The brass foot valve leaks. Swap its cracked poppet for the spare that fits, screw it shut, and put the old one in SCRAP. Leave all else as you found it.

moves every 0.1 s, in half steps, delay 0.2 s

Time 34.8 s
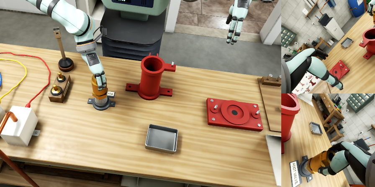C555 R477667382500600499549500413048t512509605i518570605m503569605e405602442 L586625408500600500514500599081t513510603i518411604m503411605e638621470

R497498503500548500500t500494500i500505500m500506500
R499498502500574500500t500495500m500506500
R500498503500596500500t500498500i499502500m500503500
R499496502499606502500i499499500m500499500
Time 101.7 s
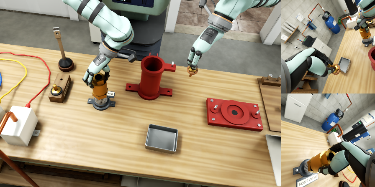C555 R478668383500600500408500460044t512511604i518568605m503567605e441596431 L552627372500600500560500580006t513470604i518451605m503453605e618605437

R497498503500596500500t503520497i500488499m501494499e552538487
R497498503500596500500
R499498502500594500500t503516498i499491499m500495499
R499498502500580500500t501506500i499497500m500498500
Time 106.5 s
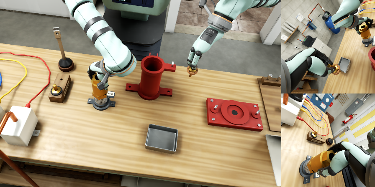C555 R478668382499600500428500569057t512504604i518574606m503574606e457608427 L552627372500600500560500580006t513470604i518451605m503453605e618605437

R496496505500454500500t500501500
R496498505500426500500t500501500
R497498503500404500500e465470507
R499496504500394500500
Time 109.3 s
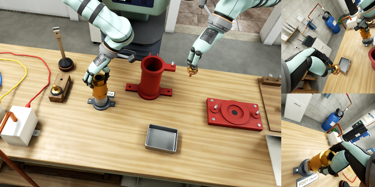C555 R478668383500600500408501460044t511511605i518568605m503567605e441596430 L552627372500600500560500580006t513470604i518451605m503453605e618605437

R499496502499598502500t504519497i500489499
R499496502500596500500
R497498500500594500500t503515498i499491499m500495499
R497496500499580502500t501505500i500497500m500498500
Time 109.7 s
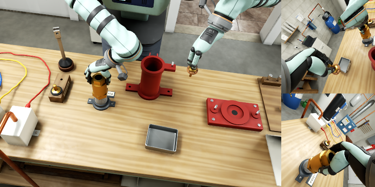C555 R478669383500600500405500531045t511510604i518569606m503567605e453602428 L552627372500600500560500580006t513470604i518451605m503453605e618605437

R497496503499558502500t500499500i500501500m500501500
R497498503498530499500t501499500i500501500m500501500
R497498503498504499500t501498500i500502500m500502500
R499496504500476500500t501498500i500502500m500502500
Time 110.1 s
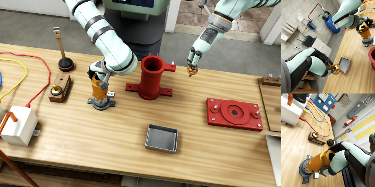C555 R478669382500600500427500568049t510508604i518570606m503569606e457607427 L552627372500600500560500580006t513470604i518451605m503453605e618605437

R499496504500454500500t501494500i500505500m500505500e493488502
R499496504500432500500t501496500i500504500
R497496503500414500500t501498500i500501500m500502500
R497496503500406500500
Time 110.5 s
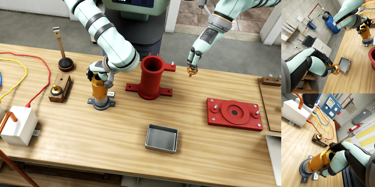C555 R478669382500600500409500541057t511504604i518574606m503573606e454603428 L552627372500600500560500580006t513470604i518451605m503453605e618605437

R497498503500404500500t501501500e451476508
R497496503498404499500
R497498503498406499500
R497498503500406500500
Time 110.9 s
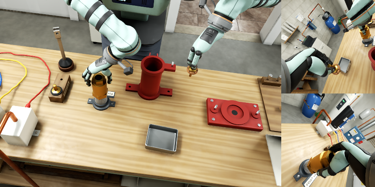C555 R477669382500600500405500469057t512504604i518574606m503574606e443596430 L552627372500600500560500580006t513470604i518451605m503453605e618605437

R499496504500406500500
R499496504500406500500
R499498502501406498500
R499498502501404498500
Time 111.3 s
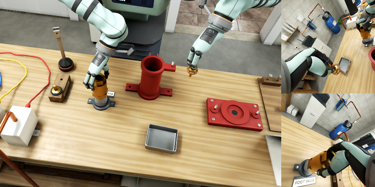C555 R478668383499600500449499414057t512504604i518574606m503574606e428593434 L552627372500600500560500580006t513470604i518451605m503453605e618605437

R496498502501408498500t500503500i500499500m500497500
R496496502498424499500t500505500i500496500m500495500
R497496500498444499500t500505500m500495500
R499498502501476498500t500505500i500497500m500495500
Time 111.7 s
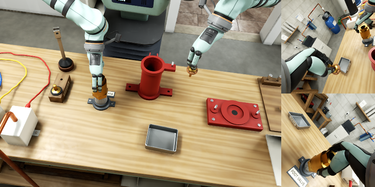C555 R477668383499600500514500401053t512507604i518572606m503571606e413597439 L551627372500600500560500580006t513470604i518451605m503453605e619605437

R499498502501508498500t501500500i500501500m500494500
R499498502501536498500t500506500i500497500m501497499
R500498503500558500500t501520497i499488498m501494498
R499498502500574500500t502532493i499480497m500490497
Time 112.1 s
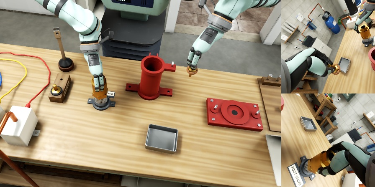C555 R477668383500600500514500401049t513508604i518571606m503568606e412597439 L552627372500600500560500580006t513470604i518451605m503453605e619605437

R499498502500582500500t503534491i499479496m500488497
R499496502500584500500t504535490i499478496m500486497
R497496503499584502500
R497498503499584502500
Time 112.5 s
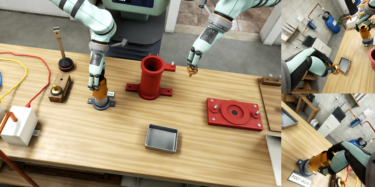C555 R478669383501600501456501410045t512511604i518569605m503568605e426594434 L552627372500600500560500580006t513470604i518451605m503453605e618605437

R497498503500584500500
R497496503500584500500
R497496503499584502500
R497498503499578502500t502528493i499483497m501489497e551528484
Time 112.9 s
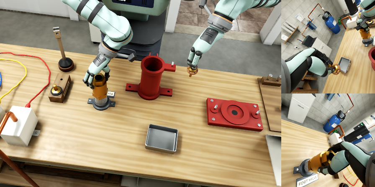C555 R478669383501600500411501454045t513511605i518568605m503568605e440595431 L552627372500600500560500580006t513470604i518451605m503453605e618605437

R497498503500574500500t504529493
R498496506500566500500t507532491i498481496m500487497
R498496506500556500500t509535490i498479496m499485497
R498496506500548500500t512535490
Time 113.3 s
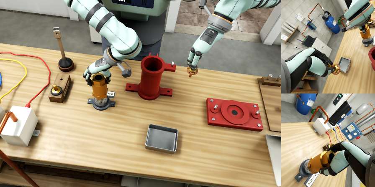C555 R478669382500600500400500508045t506511604i520568605m505569605e450600429 L552627371500600500560500580006t513470604i518451605m503453605e618605437

R497496503500542500500t514535490
R497496500500534500500t516535490
R497498500500528500500
R499498502498518499500t520534489i495479495
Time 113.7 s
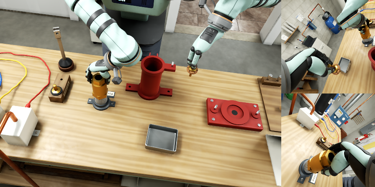C555 R478669383500600500407500538042t503513603i521567605m503567606e454603428 L552627372500600500560500580006t513470604i518451605m503453605e618605437

hold
Rt523534489m499486496
hold
Rt516527494i497483497m499489497
Rt507509500i498494500m500496500
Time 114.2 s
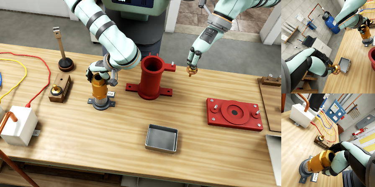C555 R478669383500600500410500544042t502513603i521567605m503568606e455604427 L551627372500600500560500580006t513470604i518451605m503453605e618606437

Rt499499500i500499500m501501500
Rt499498500i499500500m501502500
Rt500498500i500501500m501502500
Rt501498500i500502500m501502500
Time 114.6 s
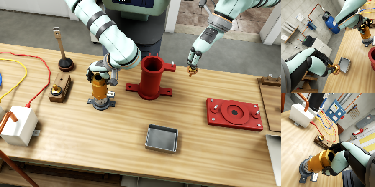C555 R478669383500600500411500545045t501512603i521569606m502569606e455604427 L552627372500600500560500580006t513470604i518451605m503453605e618606437

R497496503t503494500i499505500m501505500
Rt506489500i498511499m501510499
R497498503500500500500t508490501i498509500
R497498503t507494501i498504500m500504500
